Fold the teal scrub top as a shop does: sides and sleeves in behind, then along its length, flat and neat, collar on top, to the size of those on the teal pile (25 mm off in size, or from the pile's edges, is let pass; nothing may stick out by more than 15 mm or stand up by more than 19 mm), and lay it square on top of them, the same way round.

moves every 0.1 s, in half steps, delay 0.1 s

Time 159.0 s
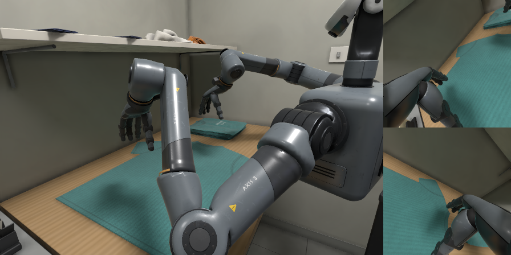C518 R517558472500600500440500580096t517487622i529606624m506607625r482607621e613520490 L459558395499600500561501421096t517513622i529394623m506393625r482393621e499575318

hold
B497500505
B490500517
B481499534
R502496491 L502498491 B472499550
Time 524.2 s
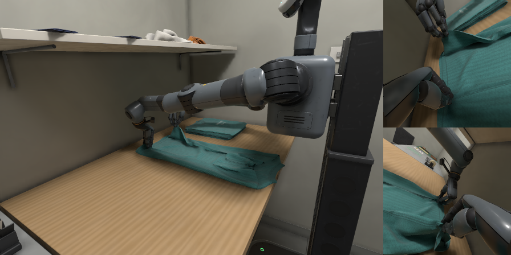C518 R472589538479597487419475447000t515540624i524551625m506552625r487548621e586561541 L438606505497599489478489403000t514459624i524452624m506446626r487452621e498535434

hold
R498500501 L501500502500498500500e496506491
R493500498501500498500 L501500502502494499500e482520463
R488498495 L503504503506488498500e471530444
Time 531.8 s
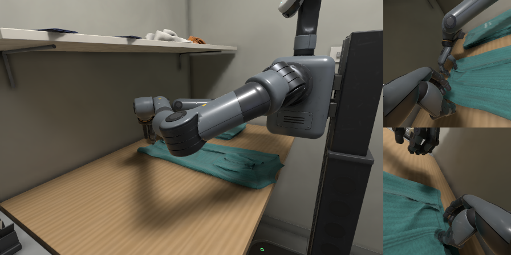C518 R447607528486599496405486471033t517522624i526571625m506571625r485571621e564558526 L450587477498599514517514402031t517477624i526429625m506429625r485429621e491543365

R475498498498510507500
R475498500499510504500
R475496500499512504500
R477490500500510506500 L500498500500498500500
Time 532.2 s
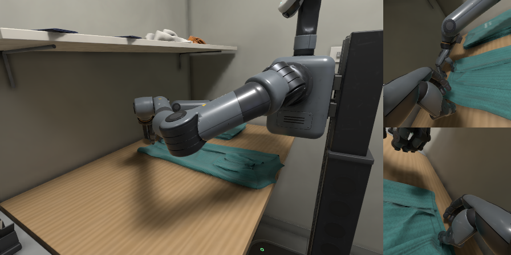C518 R442607528482598496404481478032t517522624i526571625m506571625r485571621e561558523 L450587477498599514517514402031t517477624i526429625m506429625r485429621e491543365

R484482500501510504500 L502496501500494500500
R492476500500510500500 L504494501500492500500
R505472503500510500500 L506494500500490500500
R518472506500508500500e527510526 L507494502500488500500
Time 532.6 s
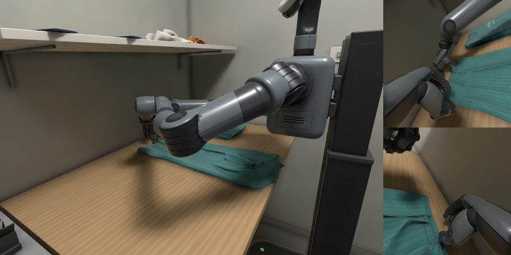C518 R439603528480598497403480486032t517522624i526571625m506571625r485571621e559557522 L451586477498599514521514403031t517477624i526429625m506429625r485429621e491543365

R527474507500508500500 L509492504500486500500
R531472508500510500500 L509492502501484502500
R533470506500510500500 L509490502501482502500
R534468504500512500500 L509490502500482500500
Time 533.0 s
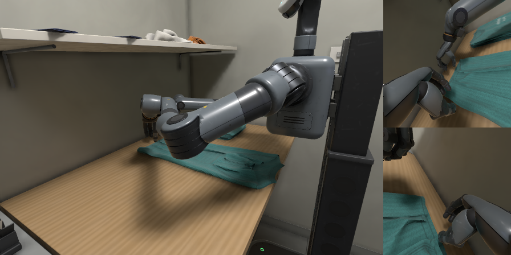C518 R444597530479598498402479493032t517523624i526571625m506571625r485571621e566560527 L452584478495599514532514406031t517477624i526429625m506429625r485429621e492544364

R538468503500512500500 L509490504500482500500
R540468504500514500500 L509490504501482502500
R540470504500514500500 L511488503502480501500
R541472500499514498500 L511488503502480499500
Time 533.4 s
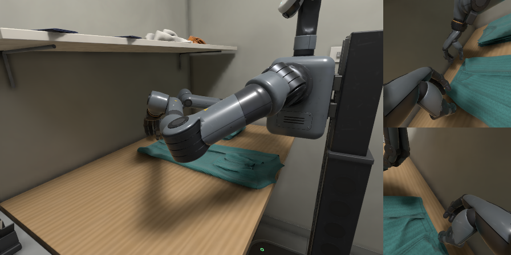C518 R453590531479598501402479502032t517523624i526571625m506571625r485571621e574564531 L454582478493599513545515412031t517477624i526429625m506429625r485429621e493546364

R543474497499516498500 L511490503500480500500
R544474495499518498500 L511490503500480500500e500504506
R547474496499518498500 L511490503500480500500
R546474494499518498500 L509488504501480502500
